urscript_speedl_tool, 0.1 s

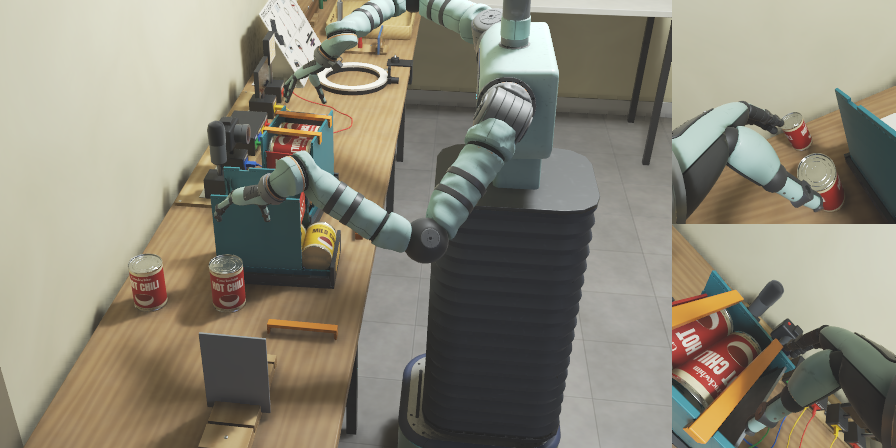R -89 905 2076, 0 100 0, -99 0 14, 81, tips 13 -10 103, 18 89 104, 3 90 105. L -205 932 1523, -15 92 37, 99 15 5, 81, tips 13 11 103, 18 -89 104, 3 -90 105. Base. Camera 1177, 0 53 85, 100 1 0

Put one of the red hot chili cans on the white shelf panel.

speedl(in_tool([0.000, 0.000, 0.000, 0.00, 0.00, 0.00]), a=5) # right
rq_move(0) # right
set_thumb([0.000, 0.000, 0.000]) # right
set_index([0.000, 0.000, 0.000]) # right
set_middle([0.000, 0.000, 0.000]) # right
speedl(in_tool([-0.175, -0.049, 0.127, 0.10, 0.94, -0.49]), a=5) # left
rq_move(0) # left
set_thumb([0.000, 0.000, 0.000]) # left
set_index([0.000, 0.000, 0.000]) # left
set_middle([0.000, 0.000, 0.000]) # left
set_base([0.000, 0.000, 0.00])
